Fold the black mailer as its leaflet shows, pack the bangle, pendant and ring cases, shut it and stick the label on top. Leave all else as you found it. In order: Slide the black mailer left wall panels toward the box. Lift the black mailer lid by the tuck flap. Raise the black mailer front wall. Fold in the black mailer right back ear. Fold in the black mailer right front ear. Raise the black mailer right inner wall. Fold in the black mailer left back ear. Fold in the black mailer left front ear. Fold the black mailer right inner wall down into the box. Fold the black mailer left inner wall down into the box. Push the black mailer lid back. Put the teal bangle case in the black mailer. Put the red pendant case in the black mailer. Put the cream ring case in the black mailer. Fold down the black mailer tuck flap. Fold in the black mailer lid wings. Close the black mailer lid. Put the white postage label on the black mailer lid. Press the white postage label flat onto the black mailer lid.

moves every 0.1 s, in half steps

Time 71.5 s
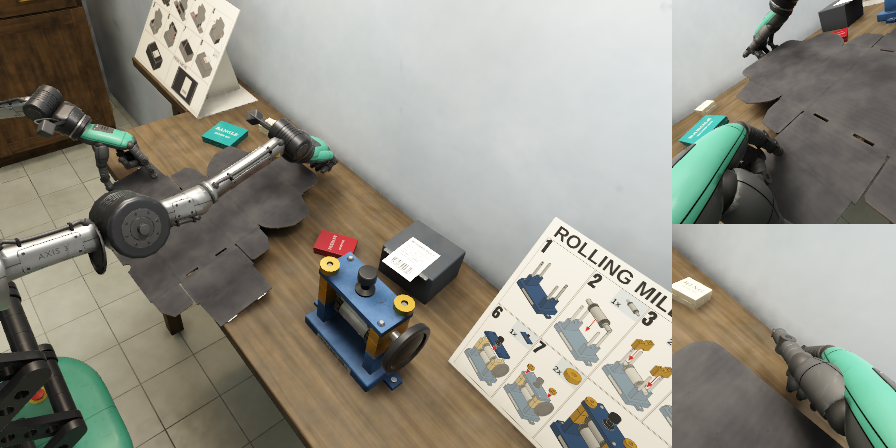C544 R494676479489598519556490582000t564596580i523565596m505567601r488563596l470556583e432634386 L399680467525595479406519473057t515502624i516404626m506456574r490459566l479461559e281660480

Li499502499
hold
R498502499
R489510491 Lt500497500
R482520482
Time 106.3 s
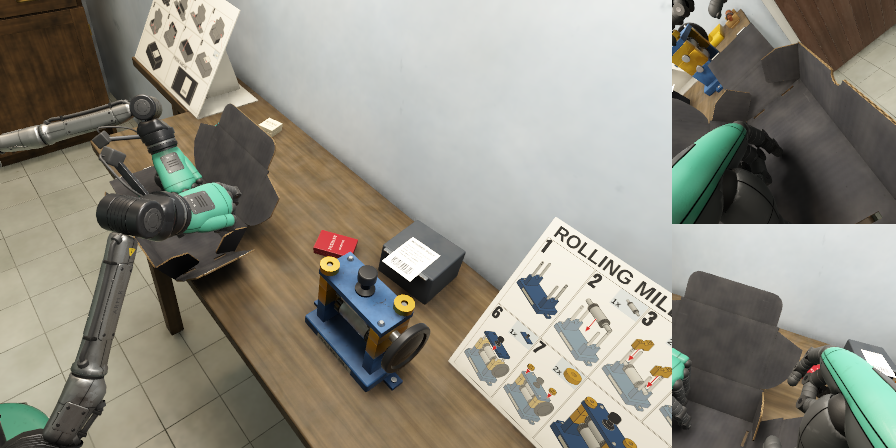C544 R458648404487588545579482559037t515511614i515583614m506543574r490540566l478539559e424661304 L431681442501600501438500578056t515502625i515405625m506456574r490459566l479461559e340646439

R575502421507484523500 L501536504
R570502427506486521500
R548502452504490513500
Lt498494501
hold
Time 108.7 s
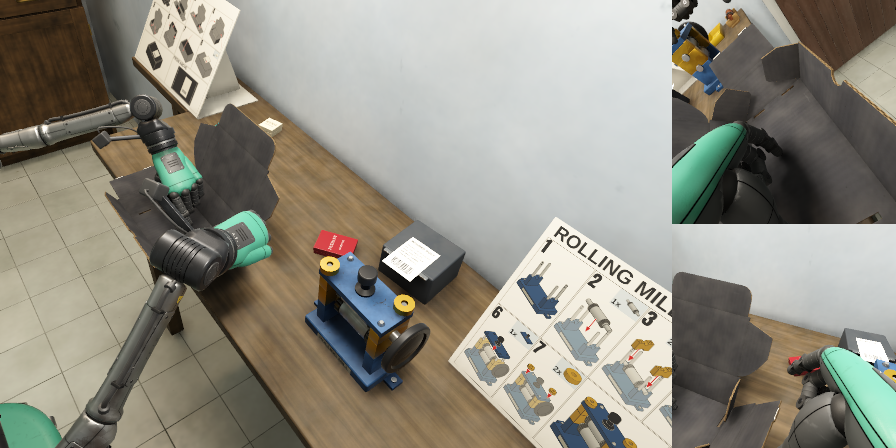C544 R468647391473584547574487566065t515493624i515602625m506543574r490540566l478539559e424659295 L431681442500600500437500578055t514501624i515406624m506456574r490459566l479461559e340646439

R495486525498482492500t500508501 L489484514496490501500t500488490i500510494
R481488529496472487500t500506501i500493501l501500500 L484476515495486497500t501492493i500506493
R473492527495468485500t500514501i500486501m500500497r500500498l501500498 L479480515495484497500t500498494i500501496
R467496529495464483500t500503500i500499500m500501500r499500500l501500500 L477486515495482497500t500495499i500506498
R471500529495464483500t500497499i500504499m500500501r500500501 L480490516495482497500t501484497i502515497m500500497r500500498l500500498e465512521
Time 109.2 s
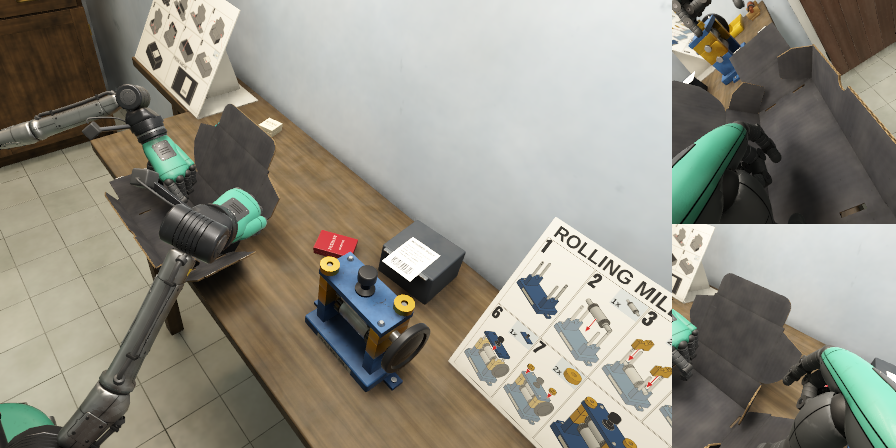C544 R463645398473589536553483583048t515504625i515590626m506544573r490540565l479539559e427656302 L426677446502600497428503569035t515488616i515419615m506456574r490459566l479461559e334648443

R472502531495464483500i500507499l500500501 L480492516496482499500t500499498i500499499m500501500r500501500l500501500
R470500532495464485500 L480492516496482499500t500504498m500500501
R469500530495464485500 L477490515493482498500l500500501
R469500528497464482500 L477492515493482498500r500500501
R469500528497466482500 L477490515495482497500
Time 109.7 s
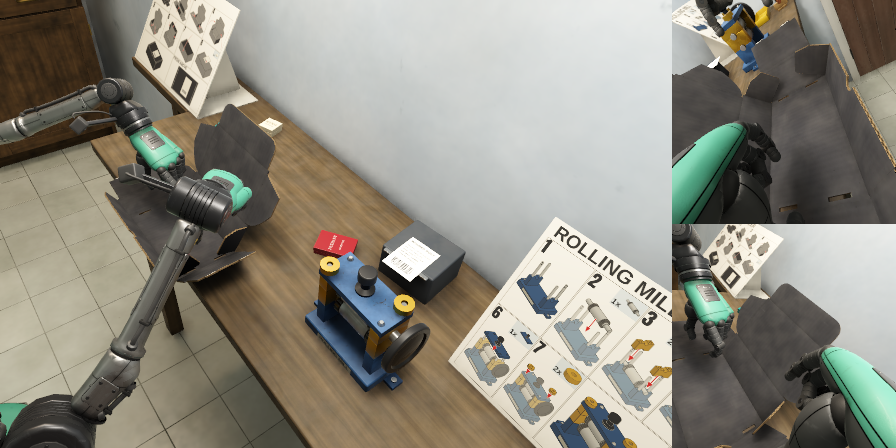C544 R456645405477594524522481596055t515499624i515595625m506543574r490540566l479539559e428652310 L421675450504600492418508556037t515489613i515417614m506456574r490460566l479461559e325652447

R469500530495466483500 L479490515496482499500
R469498530495464485500 L480492516496482499500
R469498530495464485500 L480492516495482497500
R467500531495464485500 L478490517495480497500
R467500531495464483500 L477490515495482497500
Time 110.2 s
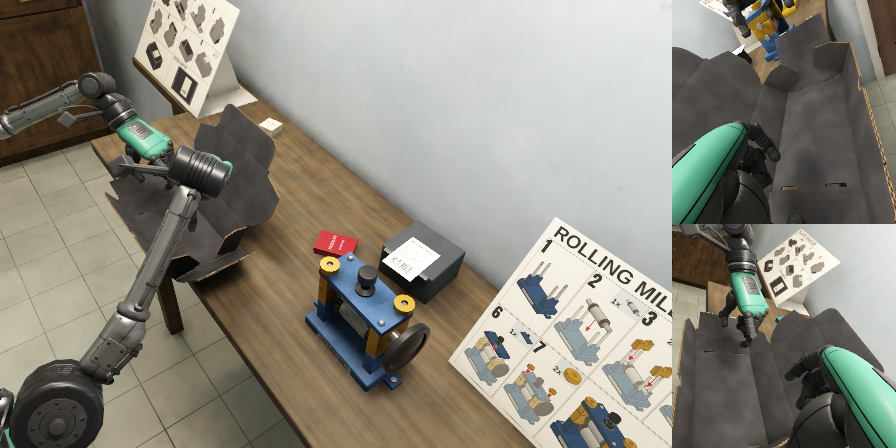C544 R449645413485598514489484598055t515499624i515595625m506543574r490540566l479539559e428648320 L416672454507599489410511542037t515489613i515417614m506456575r490460566l479461559e317654450

R467500529495464483500 L479490515495482497500
R469500528497466482500 L480492516494482500500
R470502526497468484500 L479492515494480500500
R476508524495474485500 L477494515491478498500
R480516518496480487500 L475496514489472499500
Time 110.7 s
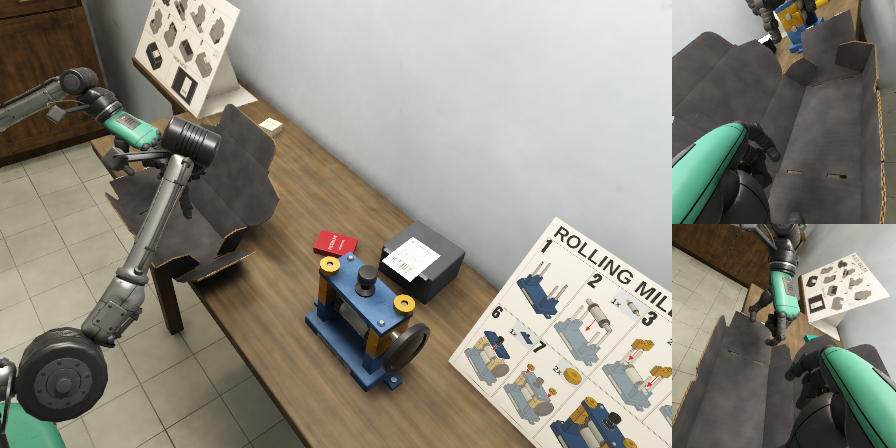C544 R442646419497600507461492592055t515499624i515595625m506543574r490540566l479539559e427643329 L411670458511598485404515525037t515489613i515417614m506456575r490460566l479461559e309656451

R488526514498488486500 L471498515487468500500
R492532509498494488500 L471500515487466500500
R492534507498496488500 L471500515485464500500
R493536506498498488500 L473500514484464501500
R494538508498498488500 L473500514484464501500
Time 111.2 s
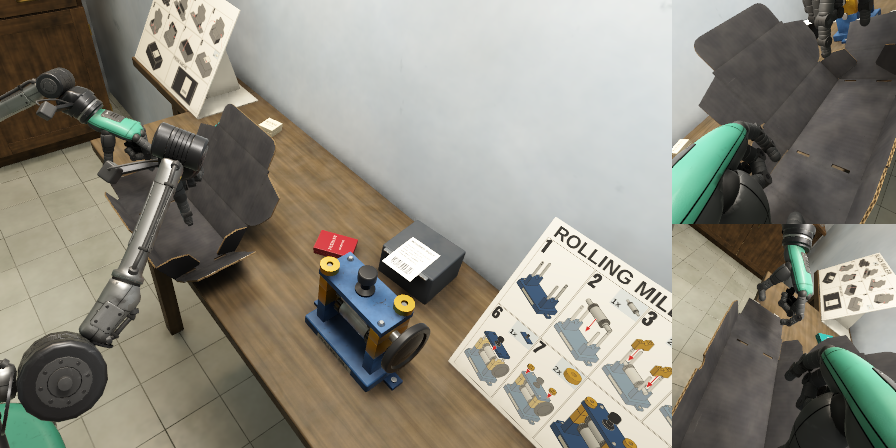C544 R440654422507600506456498590055t515499624i515595625m506543574r490540566l479539559e426645329 L404670461517596477401515493037t515489613i515417614m506456575r490460566l479461559e298659451

R494540508499498490500 L472502512485464500500
R495548506500496492500 L479504513484464501500
R497560503500498494500 L487510512484464503500
R498572501 L493514512485464505500
R500578500 L498516513485464505500e489500499
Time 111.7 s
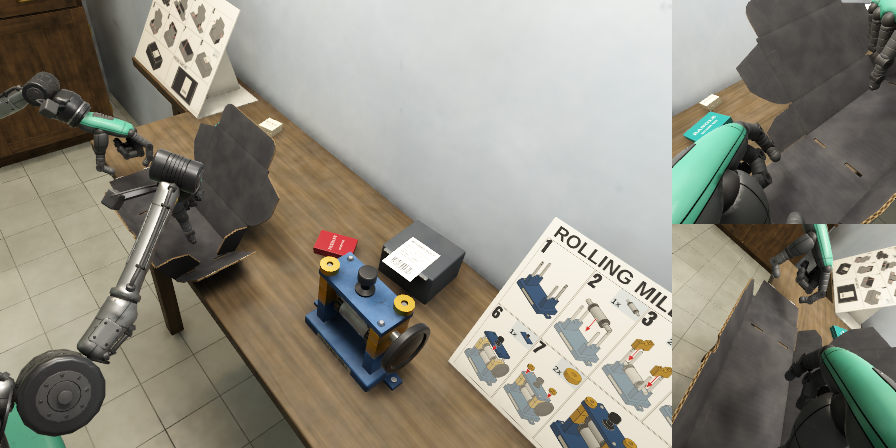C544 R440669423512599505455501589055t515499624i515595625m506543574r490540566l479539559e424651327 L401672464523593470409510460037t515489613i515417614m506456575r490460566l479461559e291661451

R500564500 L501512510487472504500
R500534500 L501506504492486502500
hold
R500498500
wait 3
R498498499
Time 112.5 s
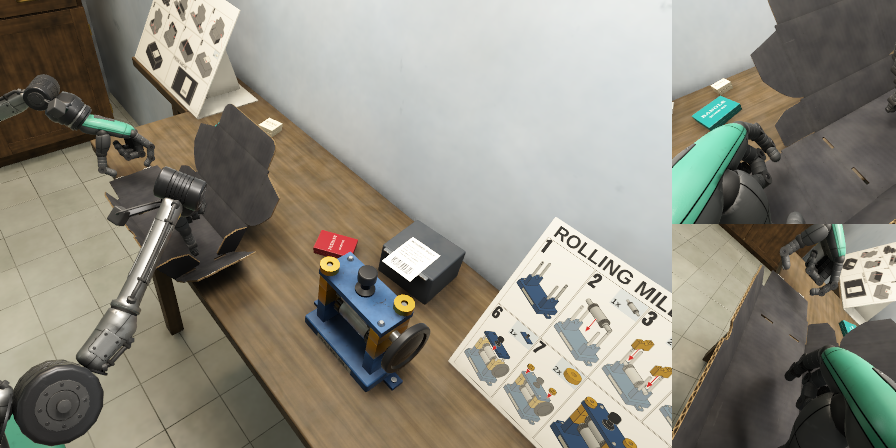C544 R440675423512599506455501589055t515499624i515595625m506543574r490540566l479539559e423655325 L401673465525591468413507451037t515489613i515417614m506456575r490460566l479461559e290661450

R496496495
R496494495
R497496497
hold
hold
hold
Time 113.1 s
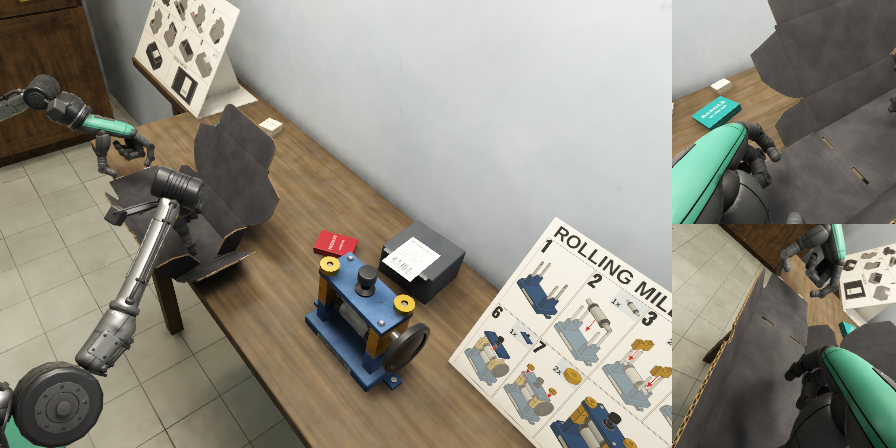C544 R439674422512599506454501589055t515499624i515595625m506543574r490540566l479539559e423655325 L401673465525591468413507451037t515489613i515417614m506456575r490460566l479461559e290661450

R501520498
R501538496
R501542496
R500528500
R500520500
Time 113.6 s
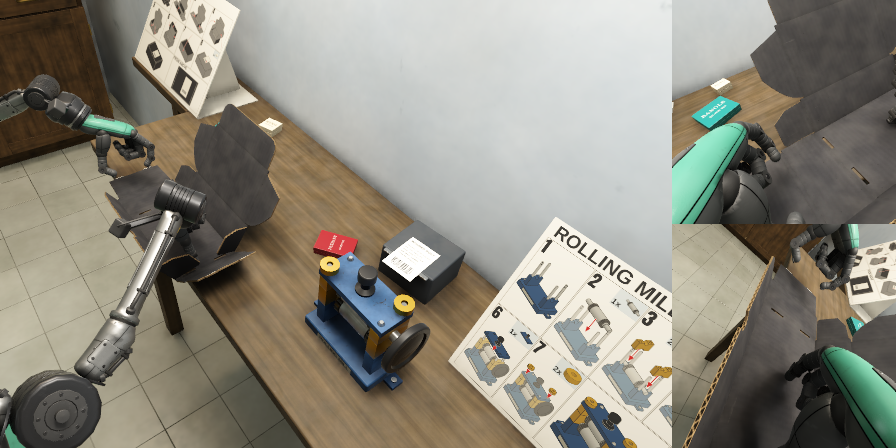C544 R439681422512599506455501589055t515499624i515595625m506543574r490540566l479539559e422658323 L401673465525591468413507451037t515489613i515417614m506456575r490460566l479461559e290661450

R498518501
R499524498
R500528500
R502530499t501500501i501501500
Ri501502500 L503502503
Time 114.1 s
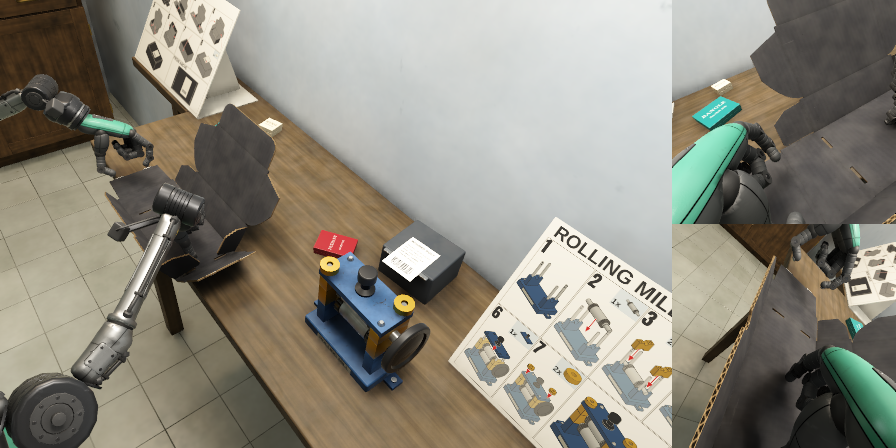C544 R439681422513599507455499589056t514498624i514594625m506543574r490540566l479539559e422658323 L401673465525591468413507451037t515489613i515417614m506456575r490460566l479461559e290661450

Rt501501501
Ri502503500
Rt502501500
R504532499i502504500 L508502506496496501500t500504505i500497505
R504534499t502501500 L514502511487490504500
Ri502504500 L527506521483488505500
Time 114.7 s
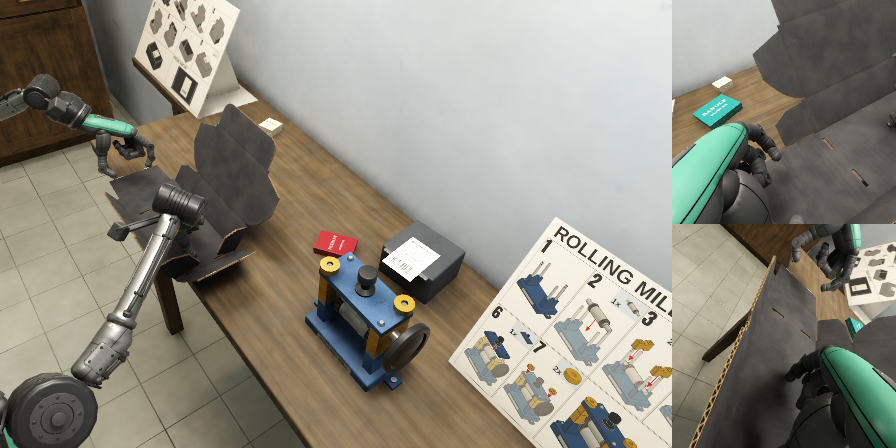C544 R439681422513599507455499589056t514498624i514594626m506543574r490540566l479539559e422659323 L401673465525590466414504449042t515492617i515414618m506456575r490460566l479461559e292661450

Ri503504500 L541514532485490505500
Ri503504499 L555522538
Rt502501501i503505499 L565528543496498501500
Rt502501501 L568528524
L561528482
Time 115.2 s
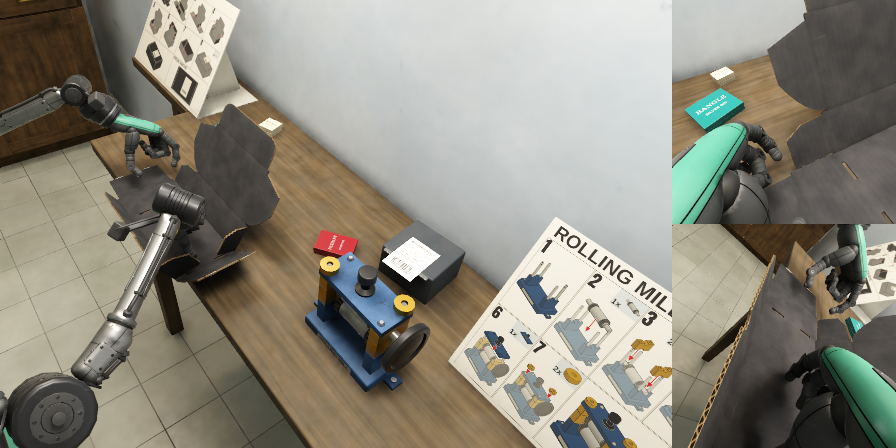C544 R439681422513599507455500589056t515498625i515594625m506543574r490540566l479539559e422658323 L414677473525588460416498445043t515493618i515414619m506456575r490460566l479461559e306660450

L538522453
Rt502502500 L503514453
L477506465
Ri502504500 L469502467
L480502466
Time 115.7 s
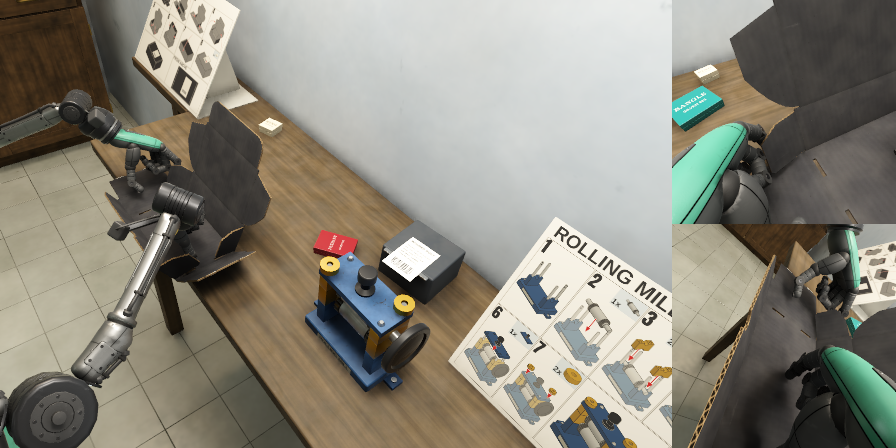C544 R439681422513599507455500589058t515498624i516597625m506543574r490540566l479539559e422658323 L414680462525588461417499445044t515493618i515412619m506456575r490460566l479461559e303664448

L495502462
Ri501501500 L509504462i500502501
Rt501505501i500496501r500500499 L523504458i501503501
Rt501509501i500490501m500500498r500500498l500500498 L534504459
Rt501514501i500485502m500500497r500500497 L537502457
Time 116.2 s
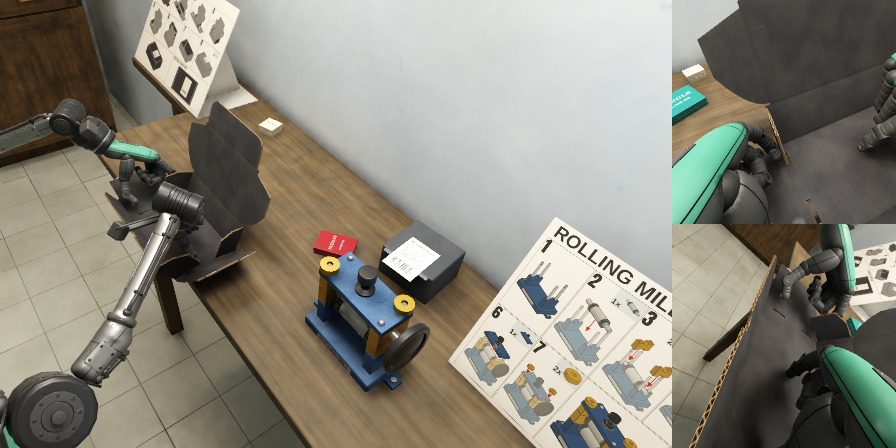C544 R439682422513599507454500589059t514497624i515598625m506543574r490540566l479539559e422658323 L416680452525588460417499445043t515493618i515414620m506456575r490460566l479461559e304666446

Rt501517501i500483502m500500497r500500497l501500497 L518502482
Rt502516501i501484502m500500497r500500497 L480502525502498499500
R506534498t502514501i501486502m500500497r500500497l501501497 L450502557503494497500
Rt502512501i501488501m500500497r500500497 L444496563508490493500i500499500
Rt502510501i501490501m500500497r500500497l500500498 L446494550512484490500e425494508
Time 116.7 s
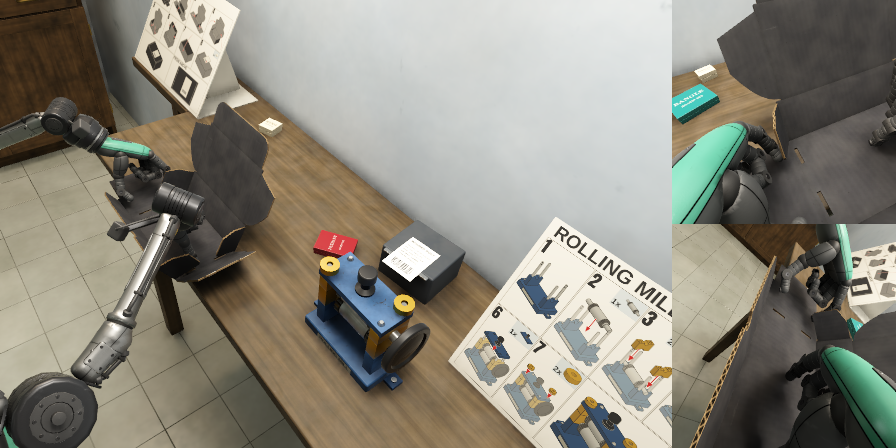C544 R439681422513599507454499589055t513499624i514595626m506544569r490540561l479540555e422658323 L410679457529589464419503442042t515493618i516415620m506456575r490460566l479461559e297666447

Rt502507501i501493501m500500497r500500497l500500498 L450492534515480487500
Rt502505501i501496501m500500497r500501498l500501498 L447494510514482490500
Rt502503501i501497501m500501499r499502500l500501500 L441496484510488493500
Ri501498501m500500501r499501501l500500502 L464502463i499499500
Rt502502500i501499500m500500503r500500503 L510510451
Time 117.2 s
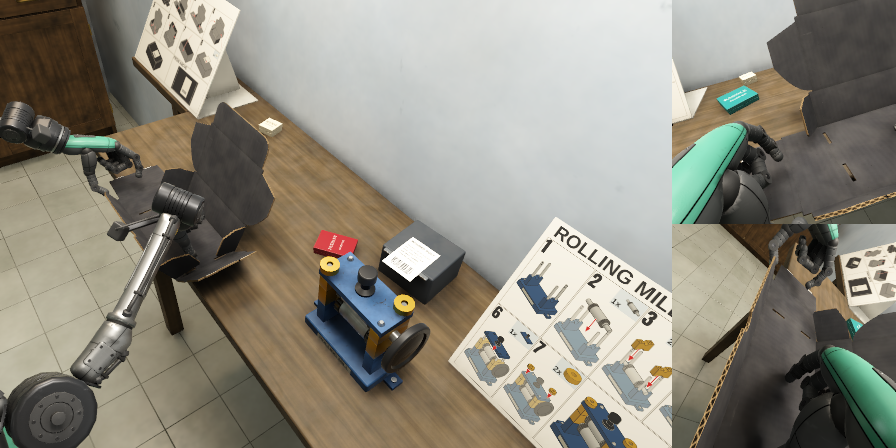C544 R439681422513599507454499589054t513499624i514593626m506544566r490541559l479540553e422658323 L397677458540589477428516433042t515493618i515415620m506456575r490460566l479461559e279665446

Rt502501500i501500500m500500504l500499503 L545514463
Rt502502500i501499500r500500502 L555512496495502504500
Rm500500502r500500502 L550508521493504506500
Rt502501501i501499500 L548506527494506508500
Ri501500500m500500501l501500501 L546506515494504508500t500499500
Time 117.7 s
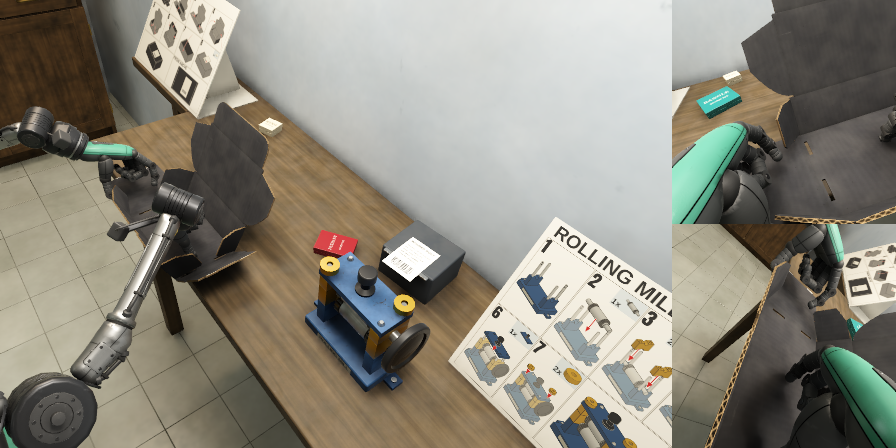C544 R439681422513599507454499589054t513499624i514593625m506544570r490541563l478539556e422658323 L407679455537589473425511434044t515494618i515414620m506456575r490460566l479461559e291668445

Rm500500501r500500501 L548508498492504509500
Rt502501500 L546508480494504508500
Rm500500501r500500501l500500501 L545506470494504508500t501499500
Rm500500501 L542506465495504506500
Rr500500501 L540506461495502506500i501500499
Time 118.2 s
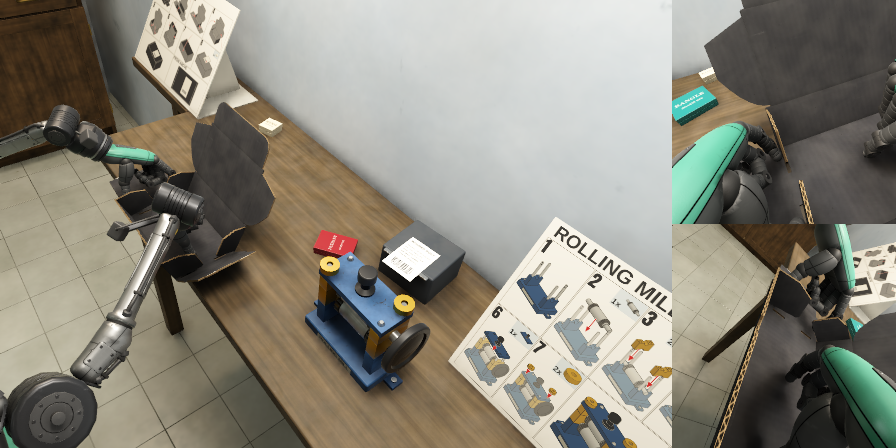C544 R439681422513599507454499589055t513499624i514593625m506544572r490541564l479539558e422658323 L417679451530590468422503437042t513492618i514414620m506456575r490460566l479461559e304667445

Rm500500501 L538508459497502503500t503500499
L538508459497502503500
L520506484500500500500t503501500
L486500523503496497500
Rt502500501 L455500559507494494500
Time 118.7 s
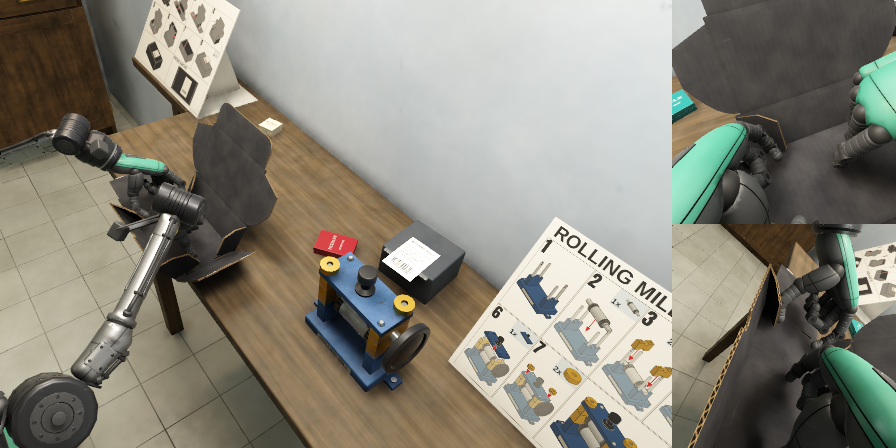C544 R439681422513599507454499589054t513499624i514594625m506544573r490541564l479539558e422658323 L422680445529590467422502437042t516492618i515414619m506456575r490460566l479461559e309668443

L446498570506494492500
L458500556505496494500
L480502531503498497500t499500500e467494510
Lt498500500
hold
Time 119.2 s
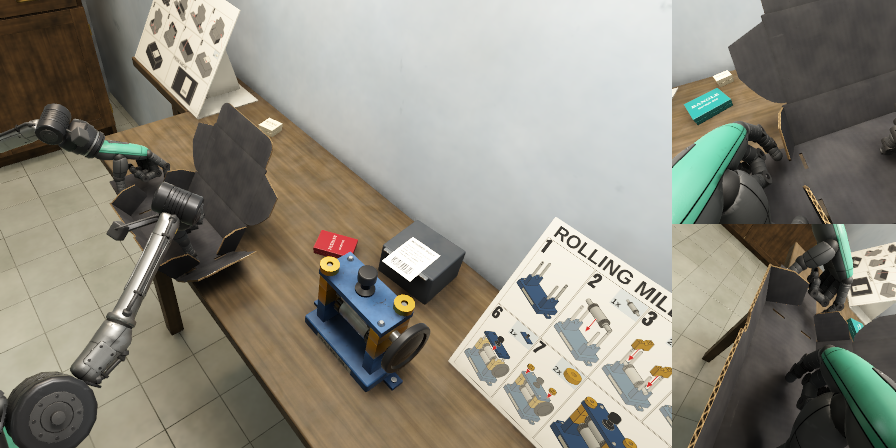C544 R439681422513599507455500589054t513499625i514593625m506544573r490541564l479539558e422658323 L413679456534590472424508435042t516492618i515414619m506456575r490460566l479461559e298667446

hold
hold
hold
L507506504
L508508506
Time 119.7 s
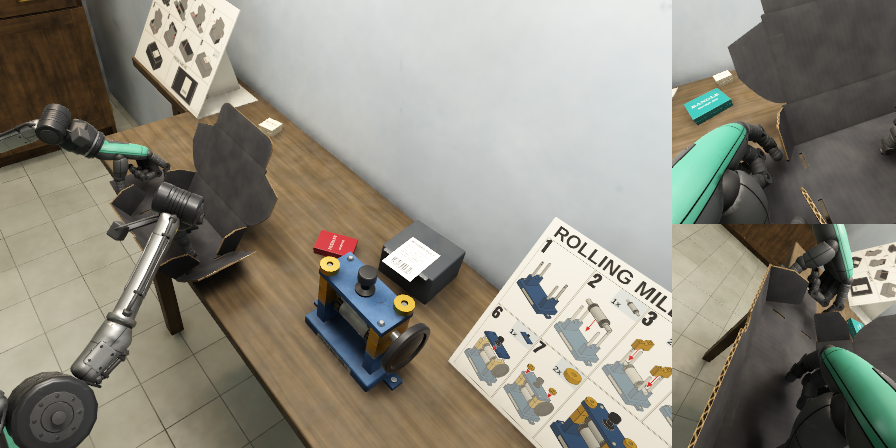C544 R439681422513599507454500589054t513499625i514593625m506544573r490541564l479539558e422658323 L413679456534590472424508435042t515492618i515414619m506456575r490460566l479461559e298667446

L508508506
hold
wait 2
Lt500502501i500497501m500500501
Lt501513502i500485499m499497510r500501505l500500502
Lt501529499i503471495m498472535r498488531l501501516
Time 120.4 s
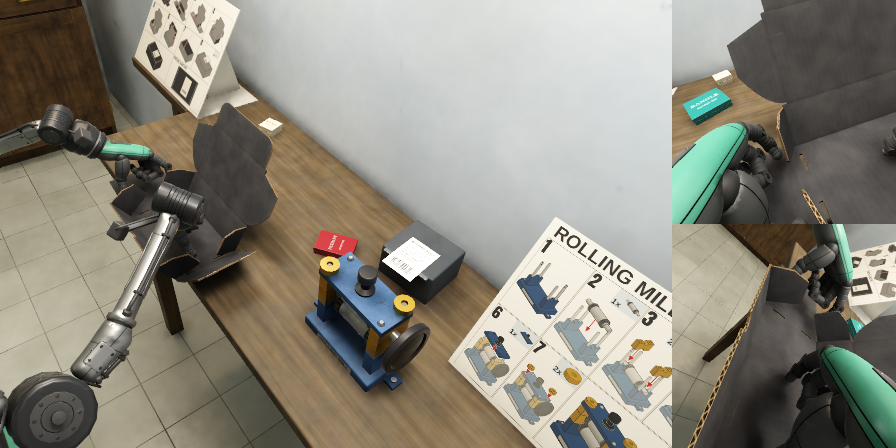C544 R439681422513599507454500589054t513499625i514593625m506544573r490541564l479539558e422658323 L413680456534590472424508435048t515496619i515409619m506456577r490461567l479461560e298667446

Lt500537491i505468492m498440539r495453548l496477542
Lt500530487i505471489m499426523r497415532l492435537
Lm500438499r499427510l487418509
Lm500470491l491438484
Lt499502497m500487494r501484492l499472480
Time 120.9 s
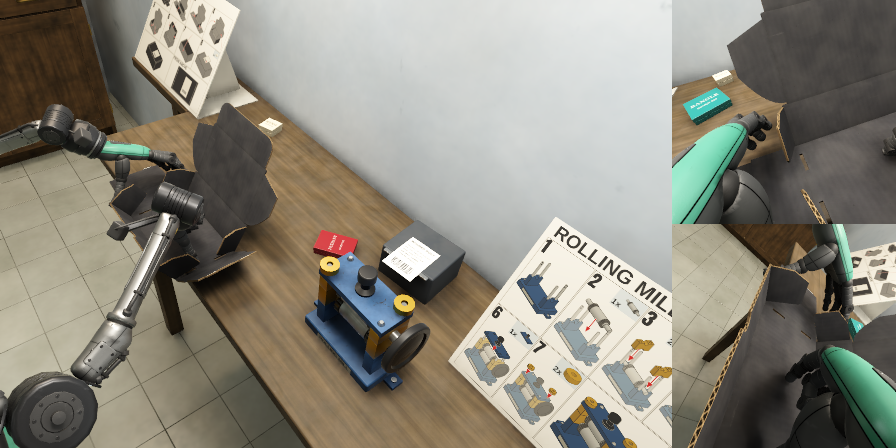C544 R439681422513599507454500589054t513499625i514593625m506544573r490541564l479539558e422658323 L413680456534590472424508435096t516535607i521371608m504374610r487378610l467384593e298667446

Lr500491495l502491490
L504506507493508498500
L507506515483518493500
L507508525476524488500
L508506527475526487500
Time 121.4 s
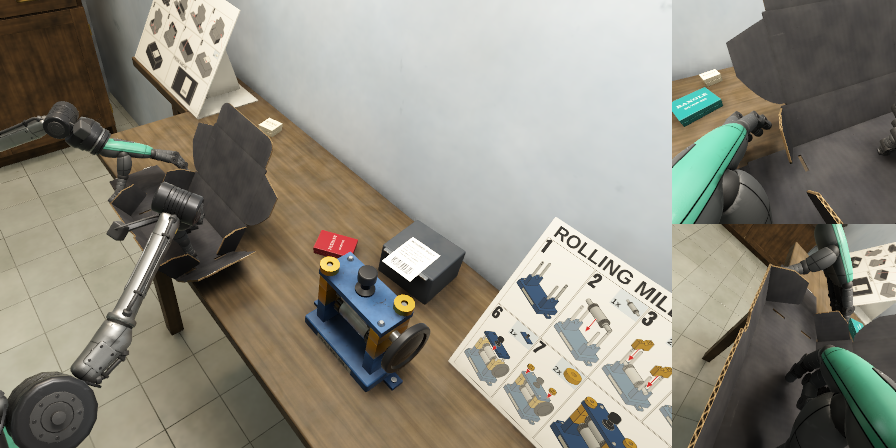C544 R439681422513599507454500589054t513499625i514593625m506544573r490541564l479539558e422658323 L414680458534585460418506442096t515536606i521370607m504370608r487370605l469375583e298667446

L508506527476528488500
L508506527476528488500
L509506524475526487500
L511508522475526487500
L512506513480522489500
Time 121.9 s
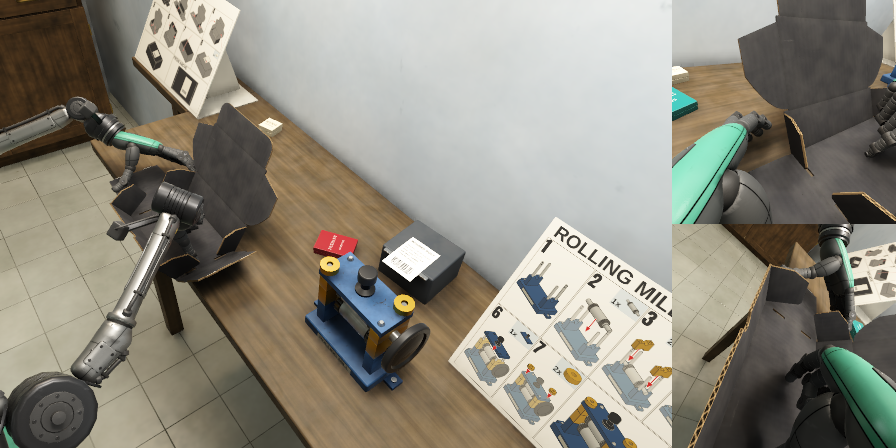C544 R439681422513599507454500589054t513499625i514593625m506544573r490541564l479539558e422658323 L415680463530570436408505462096t515536606i521370607m504370608r487370605l469375583e306666446

L517506501485518492500
L523504487491512497500
L528506475496506499500
L522504470498496501500
L508504472496488501500
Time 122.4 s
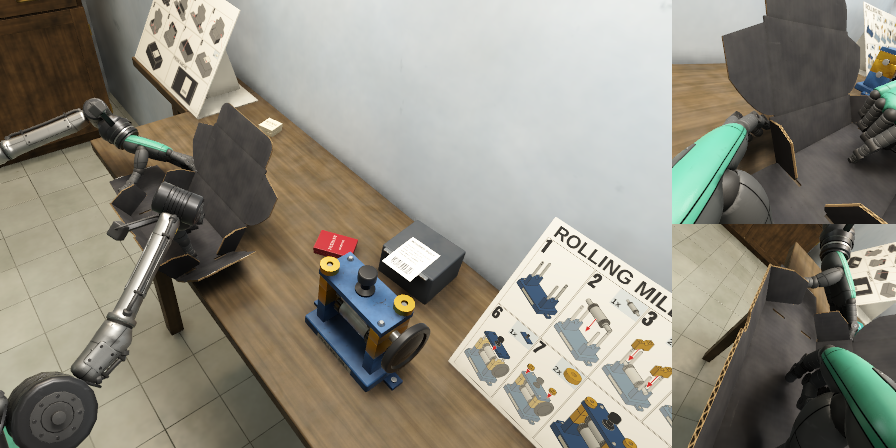C544 R439681422513599507454500589054t513499625i514593625m506544573r490541564l479539558e422658323 L419680458527564428405506470096t515536606i521370607m504370608r487370605l469375583e312665444

L495500476496482499500
L491500476496482499500
L491500476496482499500i501501500
L493500475494482500500
L495502483496486499500i501502501
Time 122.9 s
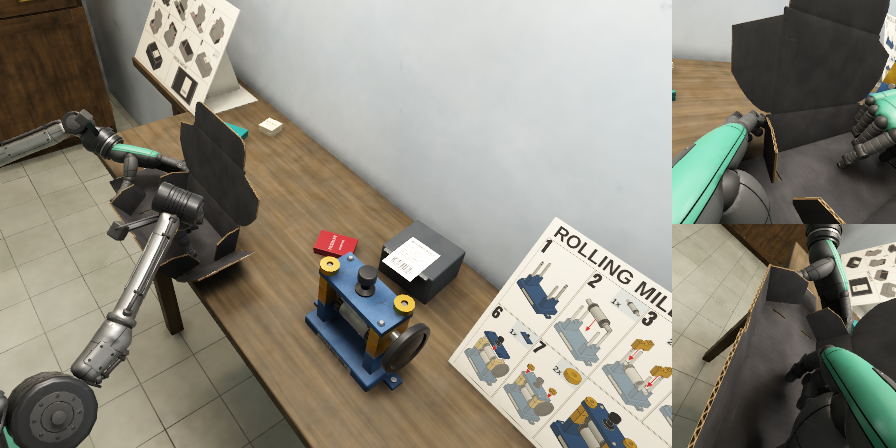C544 R439681422513599507454500589054t513499625i514593625m506544573r490541564l479539558e422658323 L417679452539561431411506455096t515536606i521369606m504370608r487370605l469375583e302671442

L500502492
hold
Li501503502
hold
L504504499500500500500
